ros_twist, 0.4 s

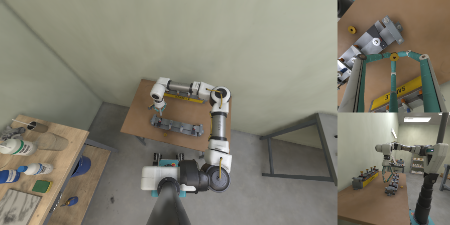R 487 75 96, 1 1 -100, 98 18 1, 20, tips 0 -16 198, 17 9 199, -13 7 199. Base. Camera 61 -3 1025, 41 1 -91, 2 -100 0

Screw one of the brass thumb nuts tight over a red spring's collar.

twist: {linear: {x: -0.103, y: 0.005, z: 0.101}, angular: {x: 0.01, y: -0.01, z: 1.36}}
gripper: {position: 0.006}
thumb: {thumb_x: 0.000, thumb_y: 0.000, thumb_z: 0.000}
index: {index_x: 0.000, index_y: 0.000, index_z: 0.000}
middle: {middle_x: 0.000, middle_y: 0.000, middle_z: 0.000}
cmd_vel: {linear: {x: 0.000, y: 0.000}, angular: {z: 0.000}}
